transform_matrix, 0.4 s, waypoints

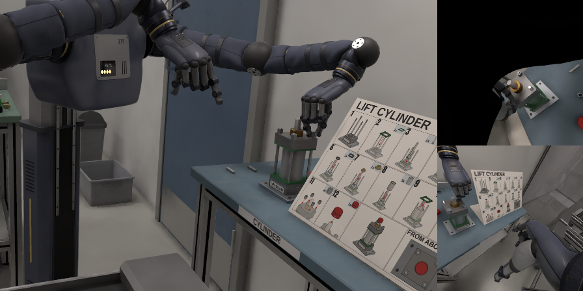R 468 -109 254, 1 26 -97, 100 -5 0, 72, tips 15 -12 123, 15 106 124, 6 44 74, -10 40 66, -21 39 60. L 632 162 167, 4 -3 -100, 58 81 0, 1, tips 15 -35 124, 16 -58 125, 6 -43 72, -10 -41 64, -21 -39 58. Base. Camera 1055 -956 427, -51 82 -26, 84 54 9
right matrix: 0.050 0.999 0.014 0.468 0.964 -0.052 0.259 -0.109 0.259 0.001 -0.966 0.254; gripper: 0.072; thumb: 0.015 -0.012 0.123; index: 0.015 0.106 0.124; middle: 0.006 0.044 0.074; ring: -0.010 0.040 0.066; little: -0.021 0.039 0.060
left matrix: -0.813 0.581 0.043 0.632 0.580 0.814 -0.032 0.162 -0.054 -0.001 -0.999 0.167; gripper: 0.001; thumb: 0.015 -0.035 0.124; index: 0.016 -0.058 0.125; middle: 0.006 -0.043 0.072; ring: -0.010 -0.041 0.064; little: -0.021 -0.039 0.058
base: 0.000 0.000 0.000

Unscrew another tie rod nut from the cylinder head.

right matrix: 0.050 0.999 0.015 0.467 0.964 -0.052 0.259 -0.108 0.259 0.001 -0.966 0.254; middle: 0.006 0.043 0.075; ring: -0.010 0.041 0.066; little: -0.021 0.039 0.061
left matrix: -0.998 0.025 0.063 0.632 0.025 1.000 0.003 0.162 -0.063 0.004 -0.998 0.168; gripper: 0.000; thumb: 0.017 -0.050 0.119; index: 0.019 -0.041 0.119; middle: 0.006 -0.043 0.068; ring: -0.010 -0.041 0.060; little: -0.020 -0.039 0.054
